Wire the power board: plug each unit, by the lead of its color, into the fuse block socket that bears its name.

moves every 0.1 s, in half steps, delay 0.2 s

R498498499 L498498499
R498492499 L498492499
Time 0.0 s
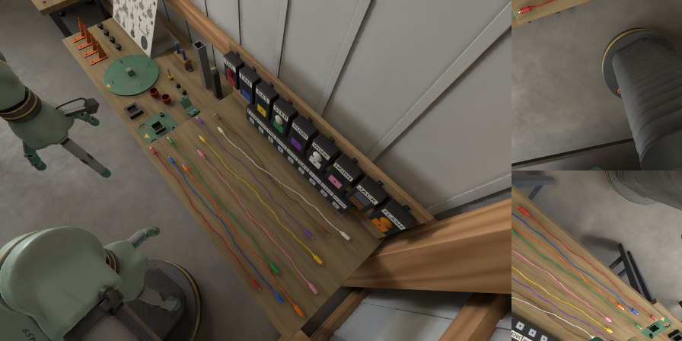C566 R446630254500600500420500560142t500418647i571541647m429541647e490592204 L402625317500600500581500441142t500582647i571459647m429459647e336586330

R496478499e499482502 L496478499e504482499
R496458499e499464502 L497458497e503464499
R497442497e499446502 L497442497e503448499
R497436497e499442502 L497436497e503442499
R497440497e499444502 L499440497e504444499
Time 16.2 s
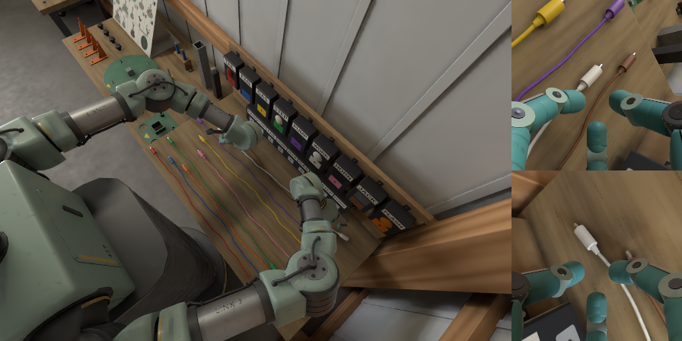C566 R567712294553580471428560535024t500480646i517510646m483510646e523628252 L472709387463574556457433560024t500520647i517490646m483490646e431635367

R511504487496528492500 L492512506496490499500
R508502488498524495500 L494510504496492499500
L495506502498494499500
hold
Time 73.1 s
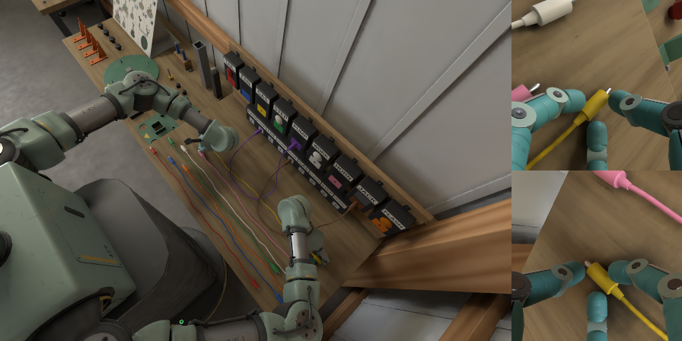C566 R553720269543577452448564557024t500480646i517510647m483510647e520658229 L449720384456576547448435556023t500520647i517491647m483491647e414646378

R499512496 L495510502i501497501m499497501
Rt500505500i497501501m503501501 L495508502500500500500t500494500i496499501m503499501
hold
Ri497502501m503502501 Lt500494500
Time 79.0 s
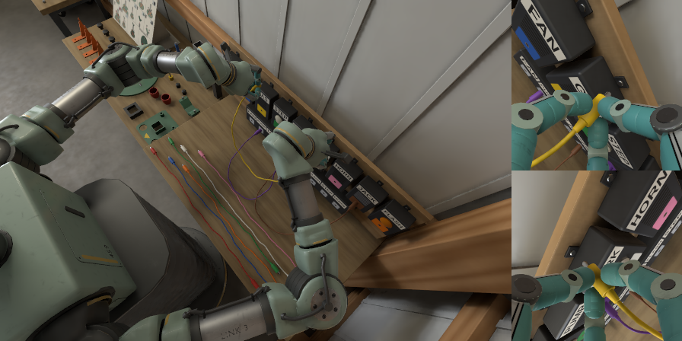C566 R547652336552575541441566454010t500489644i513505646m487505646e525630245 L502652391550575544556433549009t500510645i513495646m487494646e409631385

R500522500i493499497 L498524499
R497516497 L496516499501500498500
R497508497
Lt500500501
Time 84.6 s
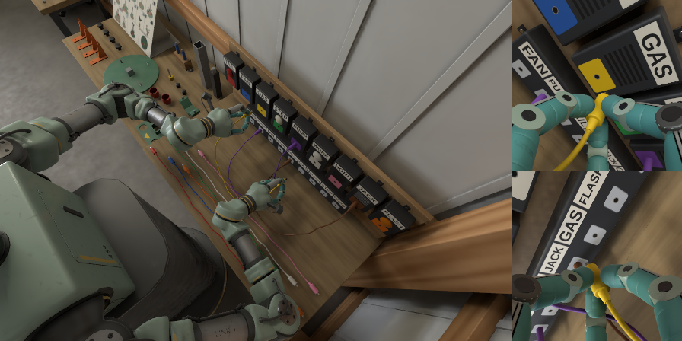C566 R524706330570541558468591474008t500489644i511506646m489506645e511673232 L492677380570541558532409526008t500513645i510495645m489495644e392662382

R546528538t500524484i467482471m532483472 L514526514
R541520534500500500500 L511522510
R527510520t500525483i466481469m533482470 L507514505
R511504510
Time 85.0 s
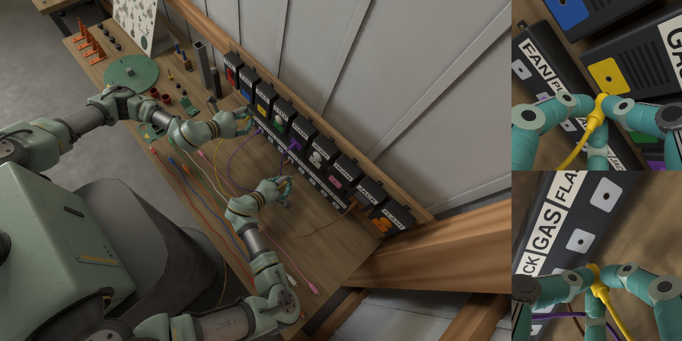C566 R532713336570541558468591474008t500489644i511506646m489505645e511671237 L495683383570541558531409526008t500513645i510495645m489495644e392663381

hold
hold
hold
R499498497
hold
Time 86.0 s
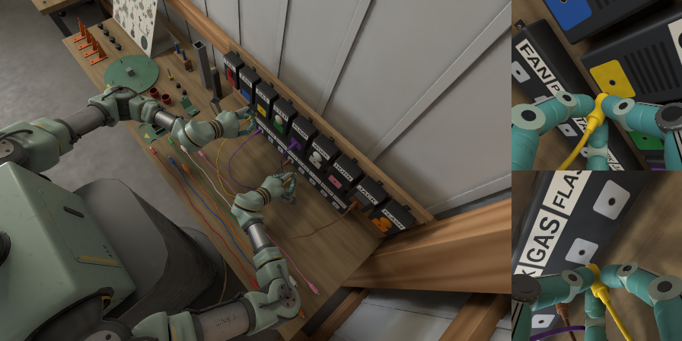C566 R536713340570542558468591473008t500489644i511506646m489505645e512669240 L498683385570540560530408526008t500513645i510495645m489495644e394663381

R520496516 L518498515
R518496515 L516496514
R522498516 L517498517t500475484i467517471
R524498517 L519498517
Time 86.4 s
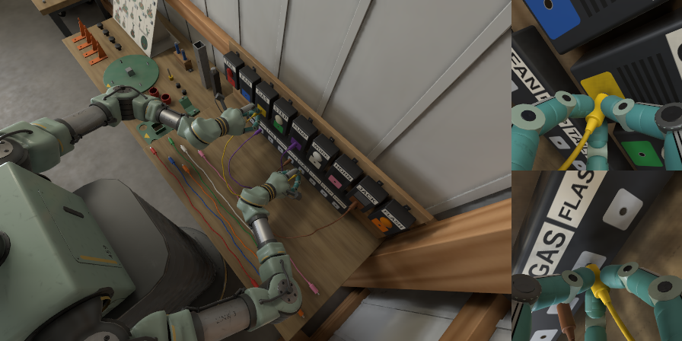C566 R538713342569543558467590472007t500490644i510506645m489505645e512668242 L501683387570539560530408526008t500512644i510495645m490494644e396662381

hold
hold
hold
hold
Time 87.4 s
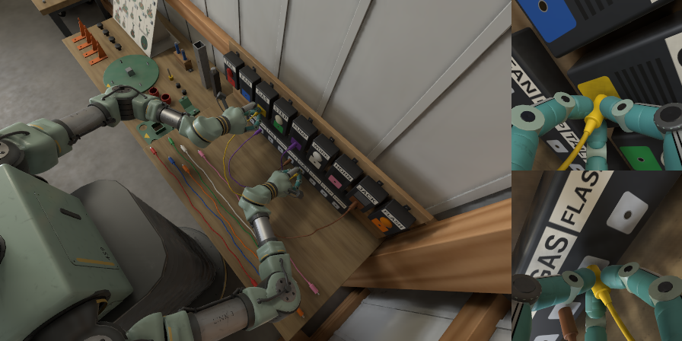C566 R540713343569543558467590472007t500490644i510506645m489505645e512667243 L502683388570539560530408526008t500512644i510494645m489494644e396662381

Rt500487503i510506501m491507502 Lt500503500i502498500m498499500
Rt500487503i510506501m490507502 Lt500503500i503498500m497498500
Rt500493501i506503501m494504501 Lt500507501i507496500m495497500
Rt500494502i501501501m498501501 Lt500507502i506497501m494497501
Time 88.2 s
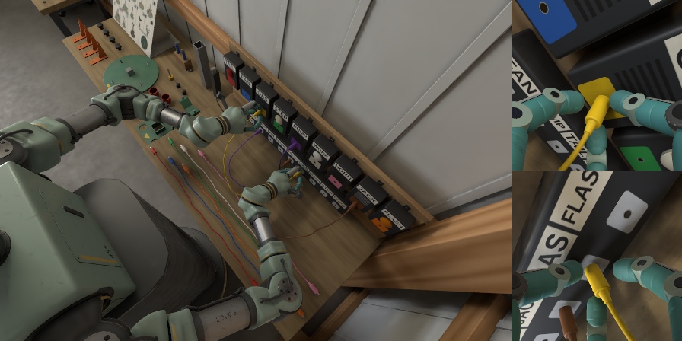C566 R539713343569543558467590472031t500478646i520512647m479512647e512667242 L501683388570539560530408526028t500522646i518489646m481489646e396662381

R466476471 L463478468
R449462458497500503500t500499501e508496471 L445466453496500505500
R441448451495500509500t500502499e513490471 L433458444492498510500
R435430445488502515500t500503499e516480474 L422450438483498517500
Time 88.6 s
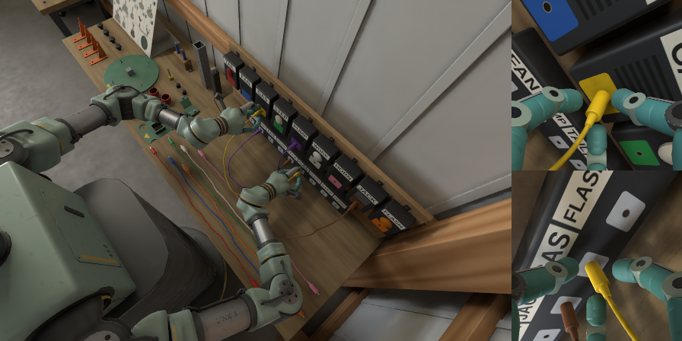C566 R536711340569543558467590472033t500474648i520512647m480512647e513668239 L498681385570539560530408526029t500523647i519489646m481489646e394663381

R432420442484502520500e518476479 L415452436477496524500
R440420436483506524500 L411472441473488529500
R455432431485514524500 L410502449471482528500
R479452427487526523500 L415530459472472524500
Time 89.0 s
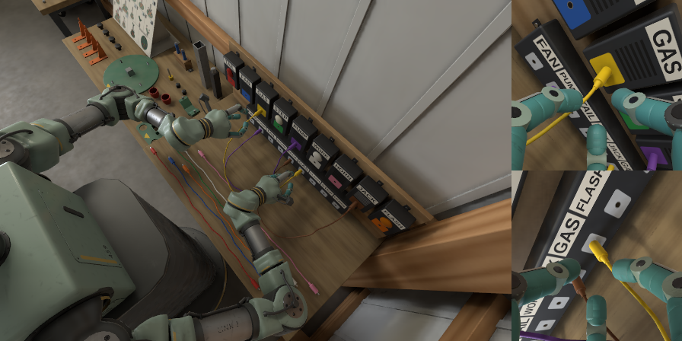C566 R526700331566553554459585467031t500476647i520512647m480512647e516665234 L485674375564552557538414535029t500523647i519489646m481489646e393663381

R499468425493534521500 L423544466476466521500t500497500i498501501m502501501e512510490
R514480424495542520500 L438550471480460514500t500492497i493504497m507504497e522480504
R521486423496544518500 L452546474484458509500t500498499i498501500m502501500e533440520
R526488422497546516500 L466542477490454505500e552404527
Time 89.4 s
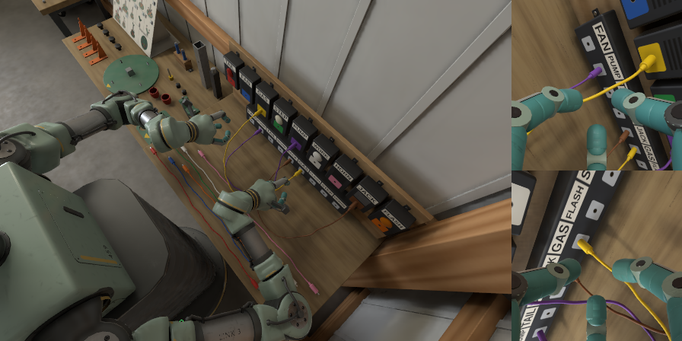C566 R522693318565564541444577469031t500476647i520512647m480512647e516664232 L471680368548568555542427554027t500521647i519489647m481489646e395665379

R526490422497546516500 L473536480492452504500m498499502e570378523
R525490424498546516500e510484484 L477532481495448502500t500501501e584370509
R525492424498546516500e526454482 L476532483497448501500e587380493
R523492423499546515500e537422479 L478532484498448499500e587394478
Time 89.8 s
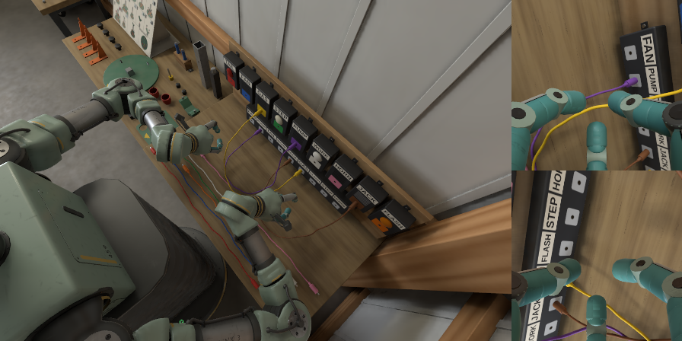C566 R527692305566571522430570484031t500476647i520512647m480512647e516665229 L465687365531573561528431567024t500520646i517490646m483490646e405647383

R521496423497546514500t500504500i497498500m503498500e542406479 L479532482498448499500e580410467
R519502422496548511500t500508497i490494496m510495496e537404479 L481532483498448499500e575426463
R519508422497548509500t500503500i498498500m503499500e531410479 L481532483497448501500e563450459
R517512421497548508500e522424480 L481532483496450501500
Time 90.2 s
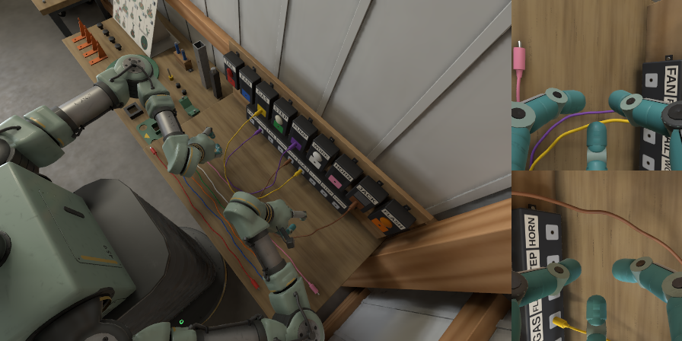C566 R531691292564577505423564503028t500478647i519511647m481511647e523651225 L461693362512573567507432573024t500520647i517490646m483490647e420630378

R517516423498548506500t500498501i503502501 L481532483496450501500
R515520423497548503500 L481532487496452499500
R512526424496548501500 L483532490498456499500
R512528424496548499500 L484532497497460501500
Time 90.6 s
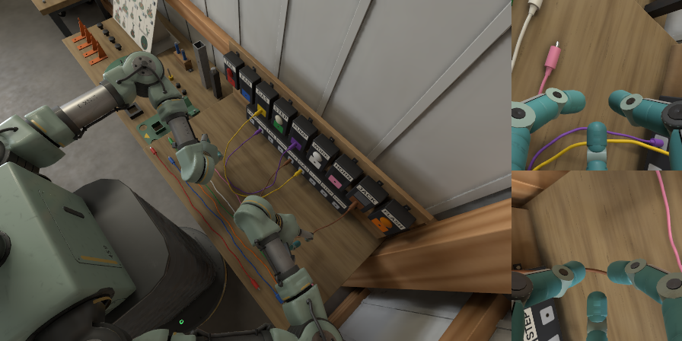C566 R535694278559579486424561524023t500480647i517510647m483510646e526640221 L458699359491574566485433573024t500520647i517490646m483490647e428626372

R512530424497548497500 L486532503497464501500
R514532426497548497500 L488532510496464501500
R515536433496544499500 L489532513496466501500
R515548446496540499500 L489532513495466502500
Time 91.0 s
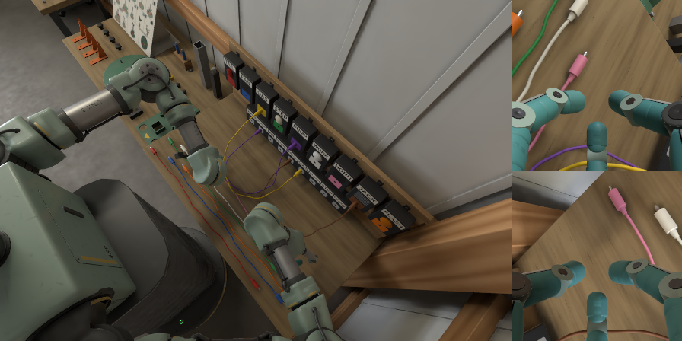C566 R538700265554579469434562543024t500480646i517510646m483510647e526638217 L455705359476575562468434568024t500520647i517490646m483490647e430629370

R517558457496536501500 L489532513495468502500
R515560469496530499500 L490528511497470501500
R514552478496524499500 L490524509497476501500
R507532487 Le493522502
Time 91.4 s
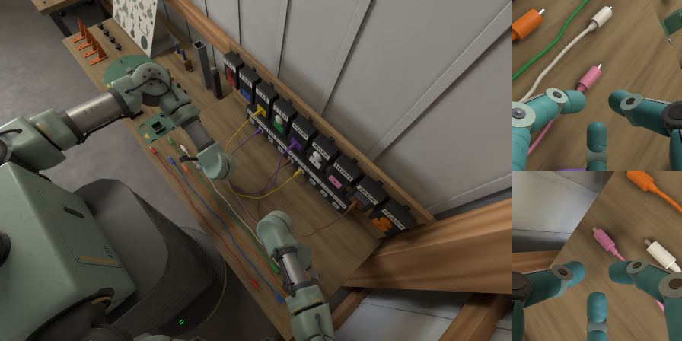C566 R541708255545577455446563555024t500480646i517510646m483510647e525642215 L454711361464576554456435562024t500520647i517490646m483490647e429633370

R502514494 L495504502498492499500
R498502499500502500500
L497498501
hold
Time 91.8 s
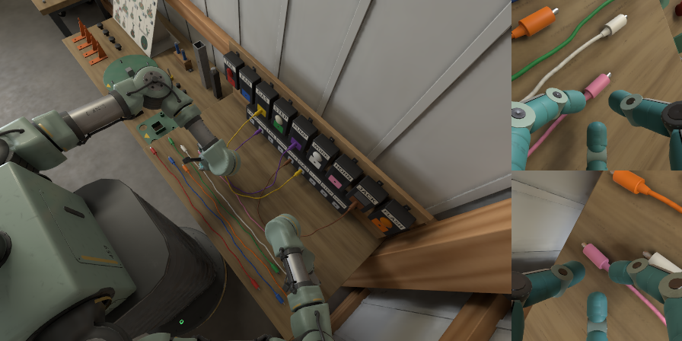C566 R542714253541577451451564559024t500480646i517510646m483510647e525644216 L453714362459577549451436559024t500520647i517490646m483490647e428635371

hold
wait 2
R496496501
hold
hold
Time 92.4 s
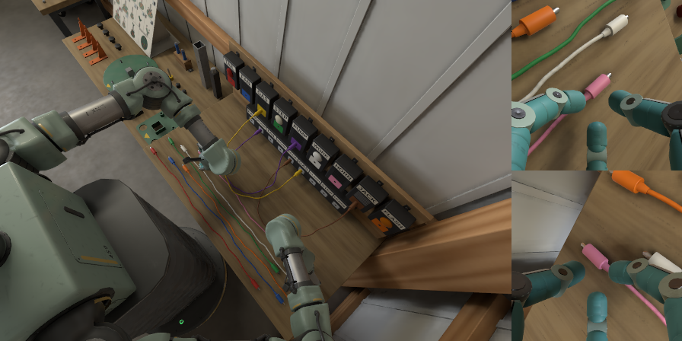C566 R542714253541577451451564559024t500480646i517510646m483510647e525644216 L453714362459577549451436559024t500520647i517490646m483490647e428635371

R497496501
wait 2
R506510489e494520494 L487512512
R516524478e490530481 L479526522
R522532469500502500500e488532474 L473536529
R521530471e488528479 L475534527
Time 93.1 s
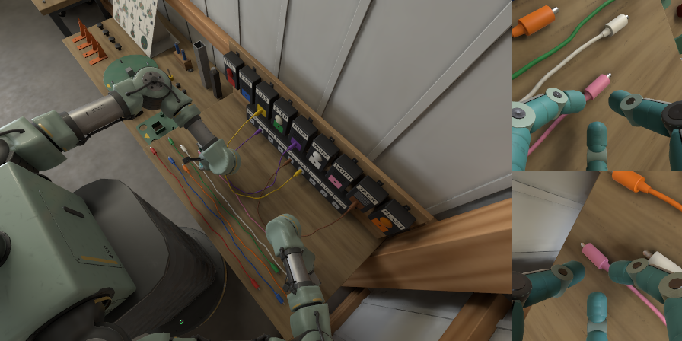C566 R544716252541577451451564559024t500480646i517510646m483510647e524646215 L452715363459577549451436559024t500520647i517490646m483490647e426637372

R514526478 L480528520
R507524486 L485524514
R503514492 L489516507
Ri501502501m498502501
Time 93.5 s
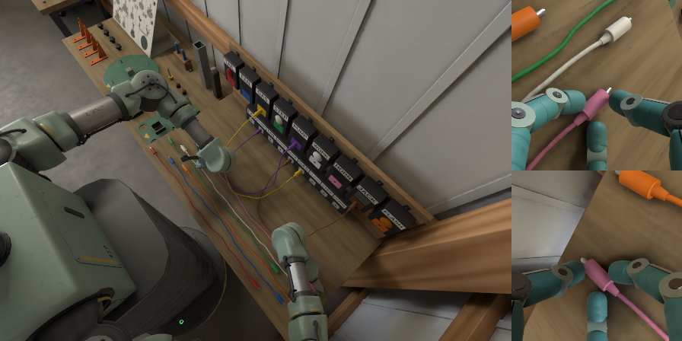C566 R547721248541577451452564560022t500480646i517508645m484508646e522650211 L449720367459577549451436559022t500520647i516492646m483492646e423641374

R499508496t500504500i499502502m502501502 L495508502t500496500i498499502m503499501
Rt500505500i498502502 Lt500495500i498499502
Rt500505500i498502502m502501502 Lt500495500i498499502m503498502
Rt500505500i502504502m499504501 Lt500495500i501496502m499496502
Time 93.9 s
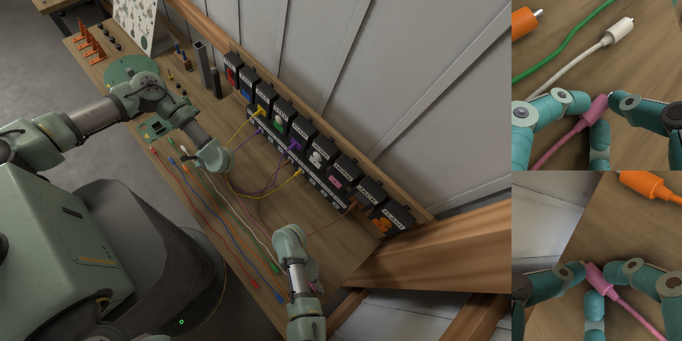C566 R547721248541577451452564560017t500482647i515505645m486505645e522650211 L448721367459577549450436559017t500518647i514495645m485495645e422642374

Rt500502499i498503500m502502500 Lt500498499i498497500m501497500
Rt500503498i497502499m504501499 Lt500496498i496499499m504499499
hold
hold
Ri497502500
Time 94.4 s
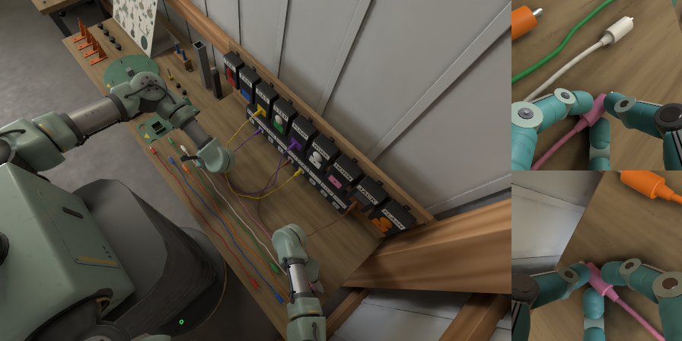C566 R547722247541577451452564560013t500485646i514504644m487504645e522651211 L448721367459577549451436559013t500515647i513496645m487496645e422642374

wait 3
R497502497 L496502501
R494486500 L496486499
R493468502 L499468496
R492454504m504501499 L500454494t500498499i495500499
R492450504 L502450494i496500498
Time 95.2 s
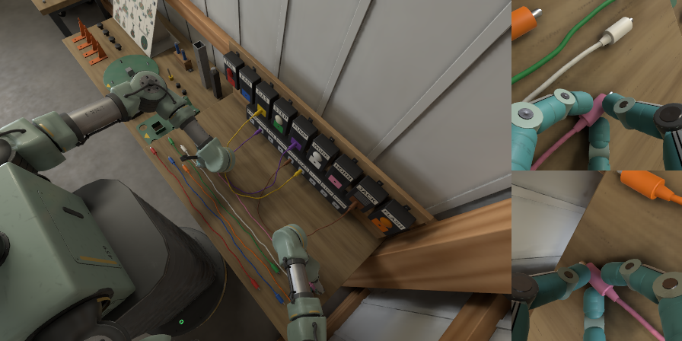C566 R547720248541577450451564559012t500487645i514506645m487505646e522650211 L448720367459577549451436559012t500513646i513495646m487494646e422640374

R493462502 L498464495
L499480497
hold
hold
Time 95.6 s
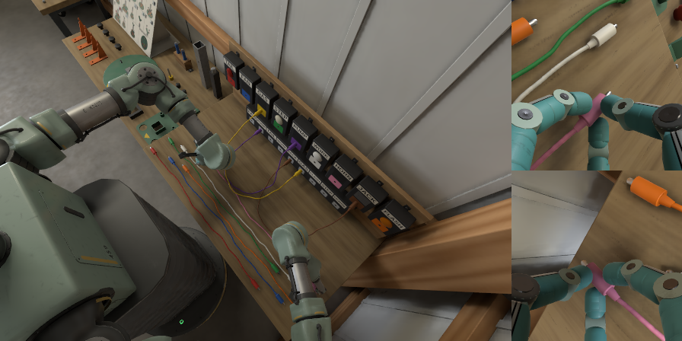C566 R547714248541577451452564560012t500487645i514507645m488506646e524646210 L449714366459577549451436559012t500512645i513494646m487494646e423635375

hold
hold
R476470489t500502499i495499498m505499498 L481472483t500498499i495501498m505501497
R456444476 L462448463i494502498
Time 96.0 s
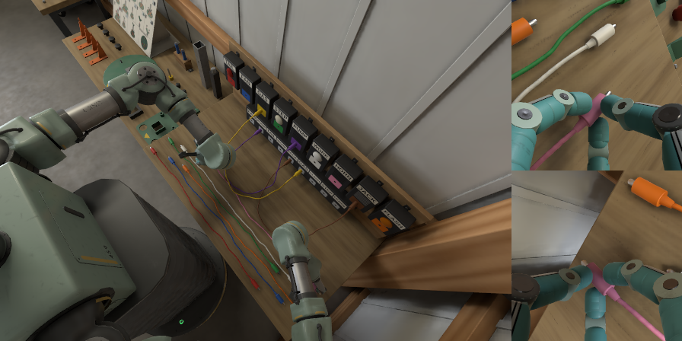C566 R547714248541577450451564560012t500487645i514507645m488506646e524645210 L449714366459577549451436559012t500512645i513494645m487494646e424634375

R431424456 L440428442m506501497
R418422443 L425426431e508426501
R418428445498496499500e506428470 L427432430501504503500e513436492
R432436459498490499500i495498498e506434479 L444438437501510503500
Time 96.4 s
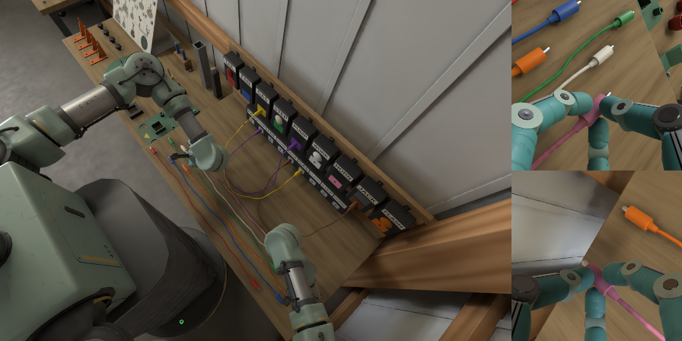C566 R538704242541577451451564560011t500489644i514507645m488505646e525637205 L442704359459577549451436559010t500511645i513495646m487494645e425624375

R465440492498478499500e506438500 L489442460501522503500i494501497
R500444523498468499500e506456508 L532446482500532500500
R529444551498460499500e505472510 L569446497500540500500
R541442563498456499500i495499498 L587444506500544500500
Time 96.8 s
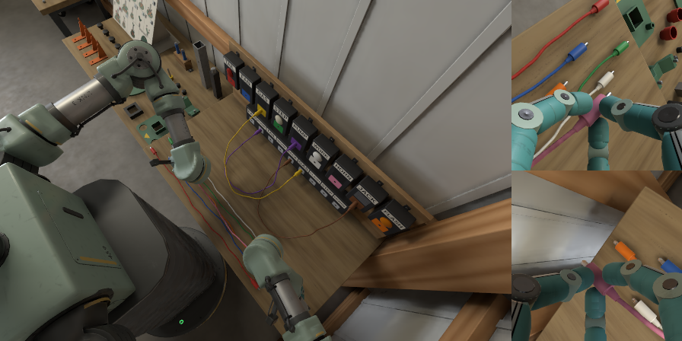C566 R531694239547576455446564554011t500489644i514506645m488505646e526626203 L438694350464576554457435563010t500511645i513495646m487494645e428615372

R546440567498452499500 L594444510502548501500
R547442570499452497500 L596444511502548501500
R548442568501452498500 L596444511503550499500e504498495
R548442568501452498500 L596442511501548498500e500510500
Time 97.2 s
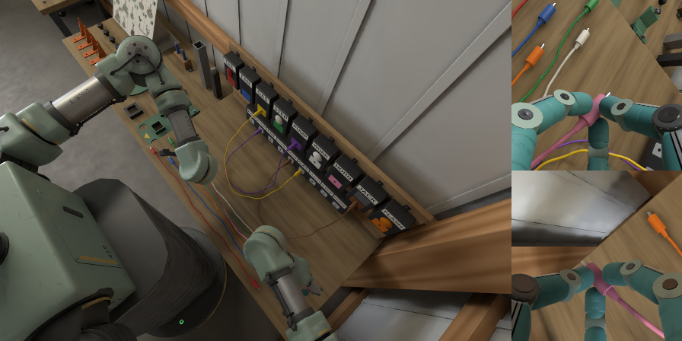C566 R539685250557576469433565537011t500489644i514506645m488505646e526624204 L454686352479576562476435572010t500511645i513495645m487494645e431610369

R548442568501450498500 L596442511501548498500e500510500
R547440570499450497500 L597442509501548498500e500502500
R545440571499450497500 L600442504503550499500
R542440572501450498500 L602442500503550499500e506510496
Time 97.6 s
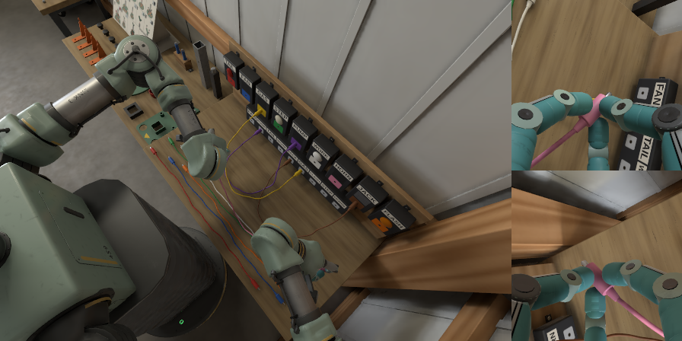C566 R547676263563576486426565517011t500489644i514506645m488505646e526627203 L471676354497576565496435576010t500511645i513495645m487494645e431610369

R540440574501450498500 L604440495503550499500
R540440574501450498500e501516515 L607440492503548499500
R537440575499450496500 L611438487501550498500
R536438577501450496500 L612440485500550500500
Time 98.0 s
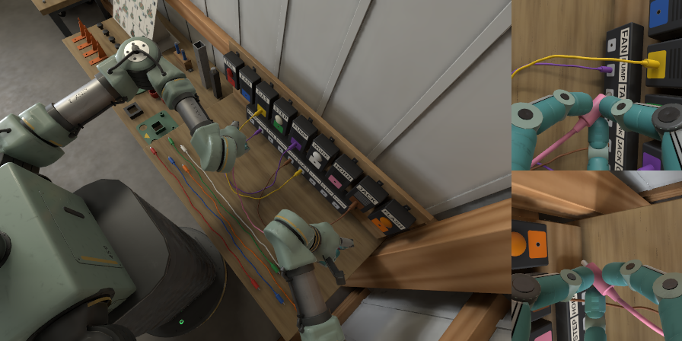C566 R555667275565576504424565496011t500489644i514506645m488505646e526628204 L490667354516575564518434573010t500511645i513495645m487494645e433612367

R536438579501450498500 L612438483501550498500
R534438578501450498500 L613440481503548499500
R534440576499452497500 L611442480503548499500
R533446573499454496500 L608446483503546499500
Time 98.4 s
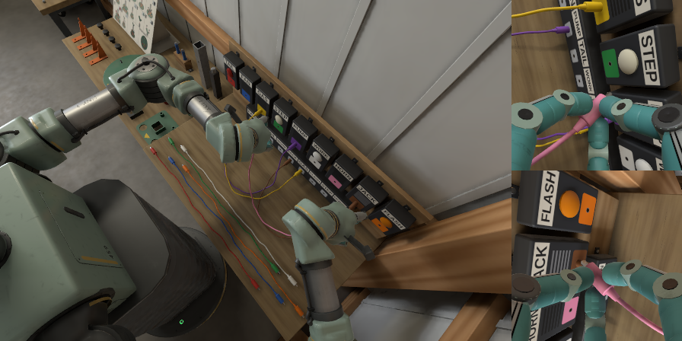C566 R562657289562575523429566475011t500489644i514506645m488505646e526629207 L510657351533575557538434565010t500511645i513495645m487494645e437621363

R538462567501460498500 L595462496501542498500e525532460
R540480559501466498500 L579482511501536496500i493500497e516526474
R543500547501472498500 L561502526501528496500e507528486
R539514539501478498500 L546514531501522496500
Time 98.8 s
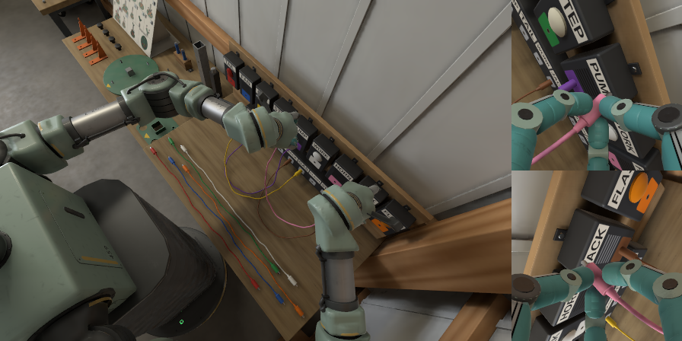C566 R568651301555575537437566459011t500489644i514506645m488505646e527628213 L528650350545575548552434554010t500511645i513494645m487494645e442626356

R529520525501486498500 L529520525501514498500i494501497
R515520516501492498500 L514520514501508498500
R502522505 L503522503
R497522501 L496522499501502498500
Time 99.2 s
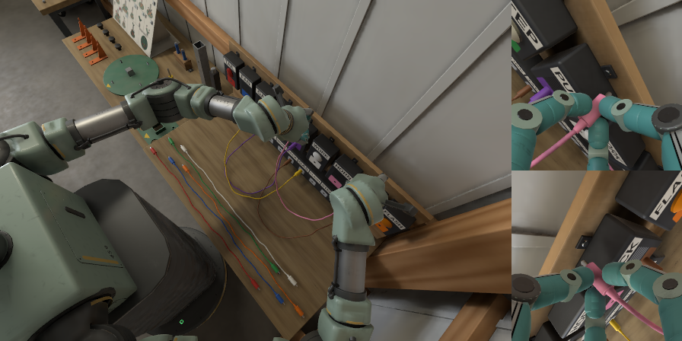C566 R574654307551575542442566453011t500489644i514506645m488505646e527631217 L535653354551575543557433548010t500511645i512494645m487494645e442629355

R496514499 L494516500
hold
L496500501
hold
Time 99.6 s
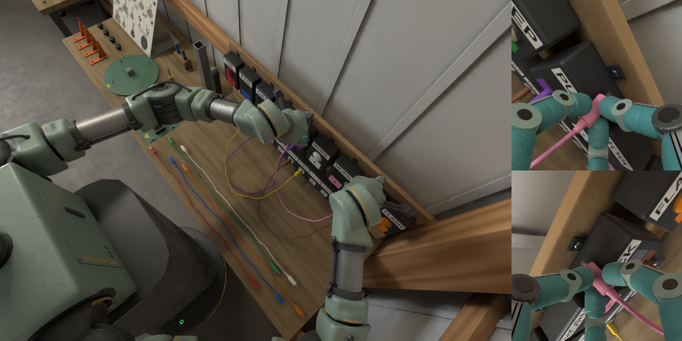C566 R574657307551574543443567453011t500489644i514506645m488505646e527633216 L535656354551574543557433547010t500511645i512494645m487494645e442631356

hold
hold
hold
hold
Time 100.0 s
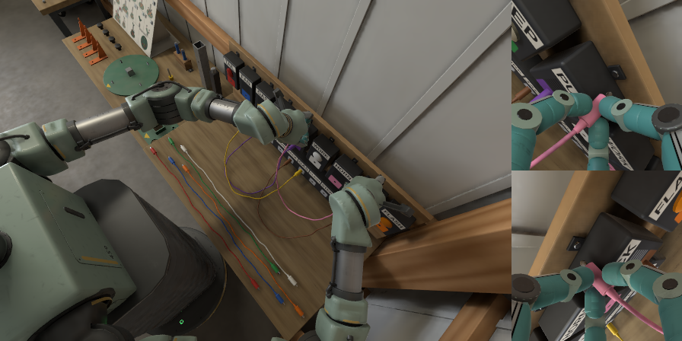C566 R574657307552574543443567453011t500489644i514506645m488505646e527633216 L535657354552574543557433547010t500511645i512494645m487494645e442631356

hold
hold
hold
R494502498508500490500i496499499m504499498 L494502498508500490500i496501499m504500499
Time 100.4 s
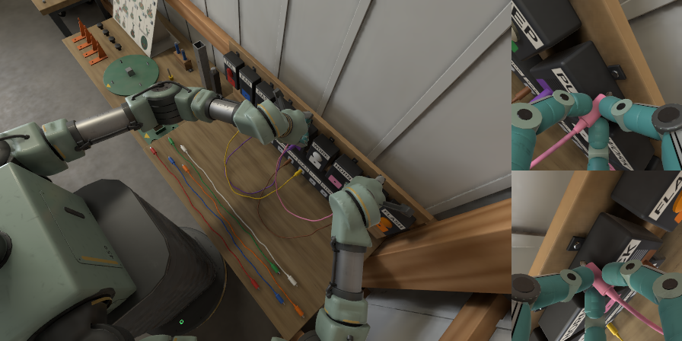C566 R574657307552574543443567453011t500489644i514506645m488505646e527633216 L535657354551574543557433547010t500511645i512494645m487494645e442631356

R492504497516500478500i499500500m501500500 L492504497516498480500i499500500m501500500
R491508495523502470500t500499500i501501500m499501500 L491508497523498470500t500501500i501500500m499500500
R491510497527502467500t500499500 L492512497527498467500t500502500i501499500m499499500
R492512497527502467500 L494514498529498468500t500501500
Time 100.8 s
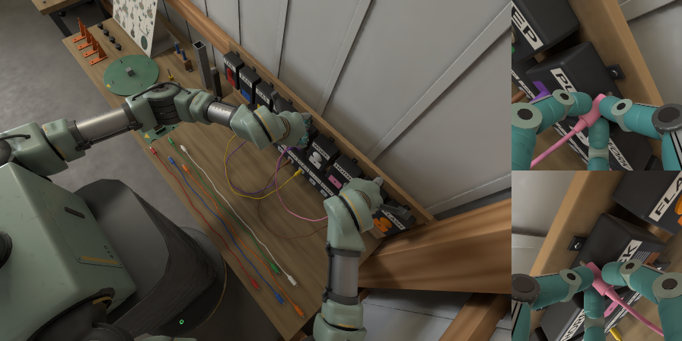C566 R574657307558566547449575458012t500488644i514506646m487505646e526637212 L534657354557566549550425543011t500511645i513494646m486495646e440634357

R494512500526500469500 L495514496526498469500
R494508500519500477500 L494510498518498479500
hold
Lt500497499i499500500
